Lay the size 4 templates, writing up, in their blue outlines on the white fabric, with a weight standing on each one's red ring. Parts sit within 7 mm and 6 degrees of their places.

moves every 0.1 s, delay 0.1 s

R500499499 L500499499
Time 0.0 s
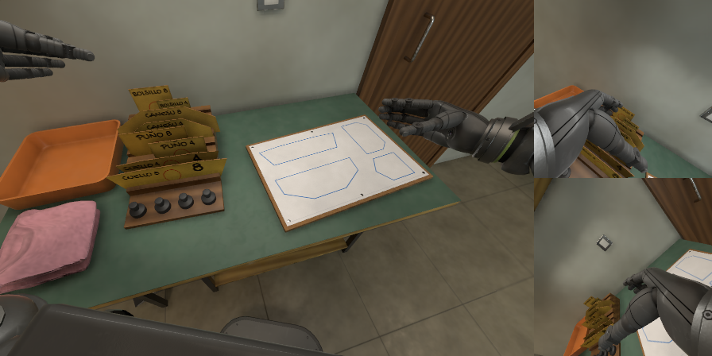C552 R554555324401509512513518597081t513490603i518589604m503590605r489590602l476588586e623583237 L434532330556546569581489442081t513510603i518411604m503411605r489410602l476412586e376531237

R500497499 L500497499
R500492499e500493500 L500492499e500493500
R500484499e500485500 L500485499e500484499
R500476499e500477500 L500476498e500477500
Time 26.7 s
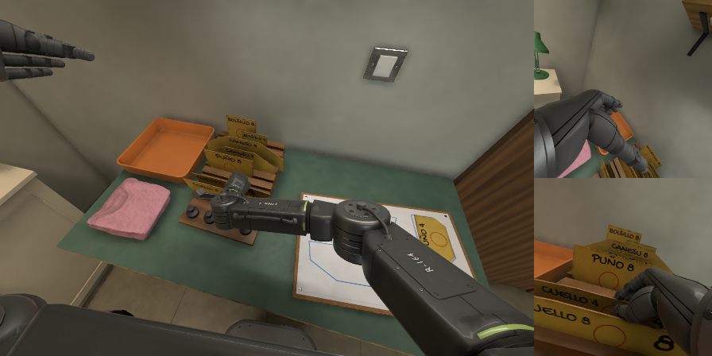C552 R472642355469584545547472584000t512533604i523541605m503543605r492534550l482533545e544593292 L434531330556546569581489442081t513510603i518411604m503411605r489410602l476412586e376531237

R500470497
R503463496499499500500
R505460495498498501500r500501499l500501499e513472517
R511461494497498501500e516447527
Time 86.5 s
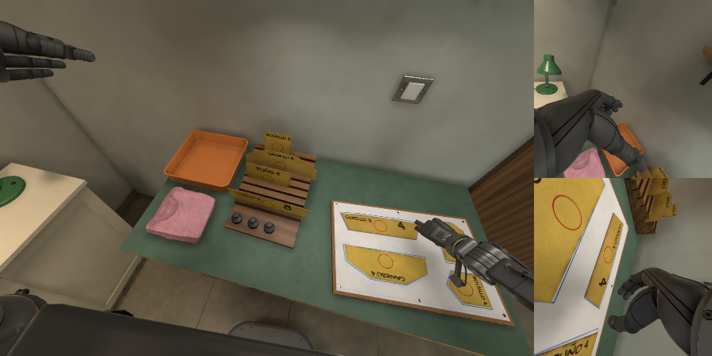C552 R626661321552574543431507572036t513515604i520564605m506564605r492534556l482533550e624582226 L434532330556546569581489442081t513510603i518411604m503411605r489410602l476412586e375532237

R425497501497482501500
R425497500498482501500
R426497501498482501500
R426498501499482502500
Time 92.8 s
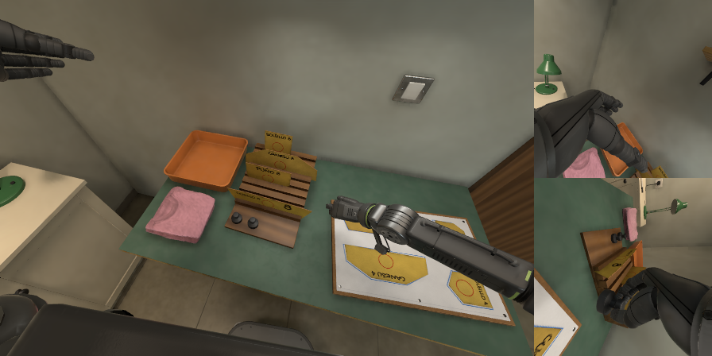C552 R560648335517575563403503523014t514525604i520550605m506552605r492535547l482535543e618587250 L434531330556546569580489442081t513510603i518411604m503411605r489410602l476412586e375532237

R571517501501518500500
R569521502502518500500
R566526502502518500500
R559532501502518500500
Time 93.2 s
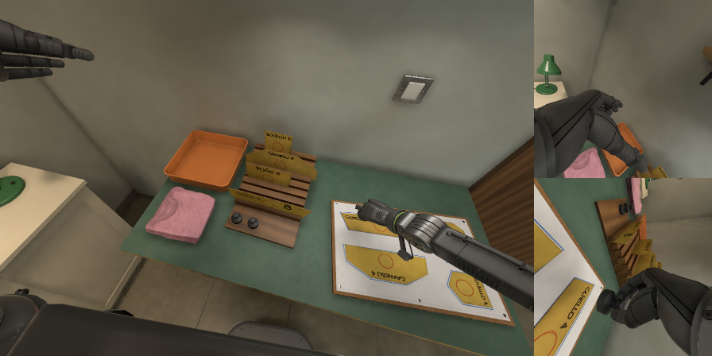C552 R585655335530575559410502543014t514525604i520550605m506552605r492535547l482535543e621585242 L434531330556546569580489442081t513510603i518411604m503411605r489410602l476412586e375532237

R551536501502517500500
R537534500502514500500
R524527499502510500500
R512516498
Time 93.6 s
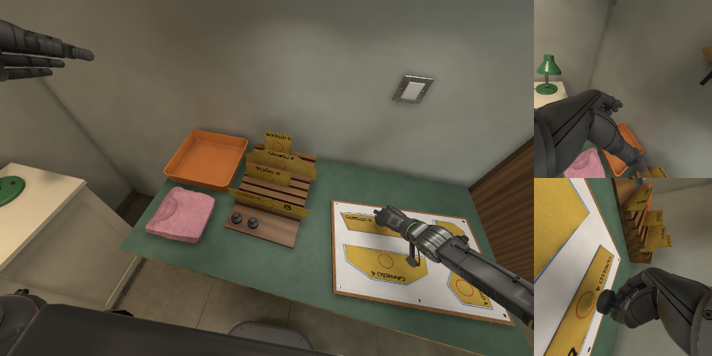C552 R602667336540574554419500559014t514525604i520550605m506552605r492535547l482535543e618592239 L434531330556546569581489442081t513510603i518411604m503411605r489410602l476412586e375532237

hold
R500501499
hold
hold
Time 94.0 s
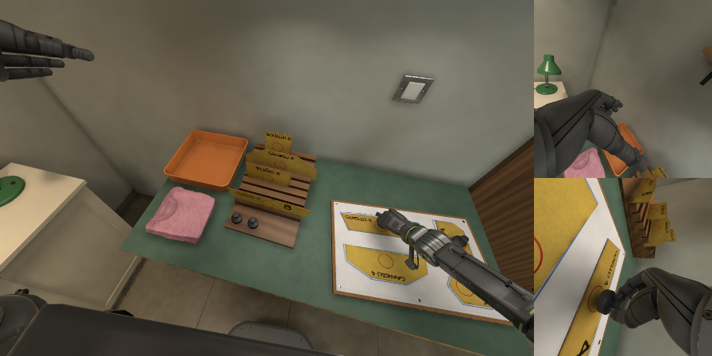C552 R605670336542573554421500561014t514525604i520550605m506552605r492535547l482535543e616595238 L434531330556546569581489442081t513510603i518411604m503411605r489410602l476412586e375532237

hold
hold
R498498500
hold
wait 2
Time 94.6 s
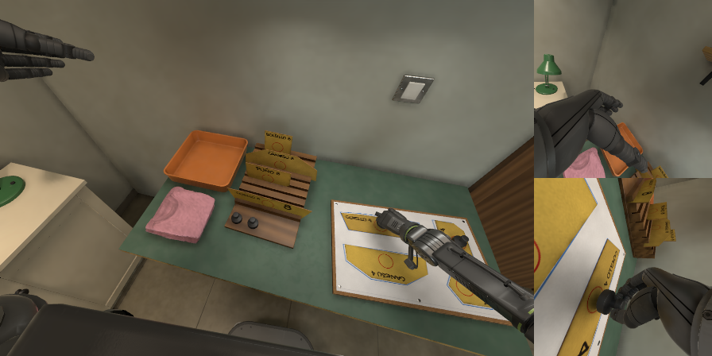C552 R604670336542573554421500562014t514525604i520550605m506552605r492535547l482535543e616596238 L434531330556546569581489442081t513510603i518411604m503411605r489410602l476412586e375532237

R499504500t500518494i499493498r499501499
R499508500
R499510500
R500509500t500513495i499495498m499493497
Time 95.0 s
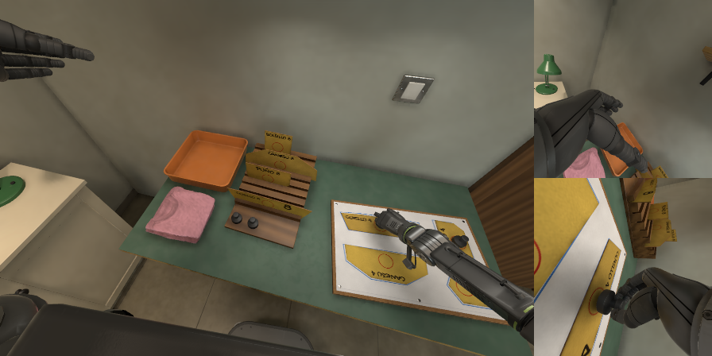C552 R604671336542573554421500561014t514525604i520550605m506552605r491536547l482535543e615596239 L434531330556546569581489442081t513510603i518411604m503411605r489410602l476412586e375532237

R500506499t500505499i499498499m500498499
Rt500499500i500501500m500501500
Rt500498500i500501500
Rt500498500i500502500m500501500
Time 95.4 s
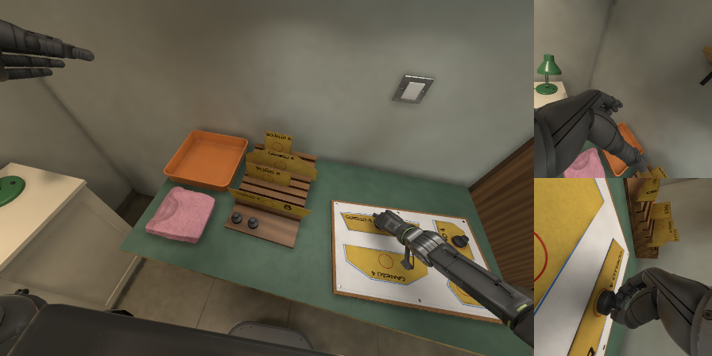C552 R604673336542573554421500561016t513524604i520552605m506554606r491536547l482535543e614598239 L434532330556546569581489442081t513510603i518411604m503411605r489410602l476412586e375532237

Rt500498500i500502500m500502500
Rt500495500i500507500m500506499r500500501l500500501
Rt500494500i500509500m500507499r501498503
Rm500505500r500498505l500499504
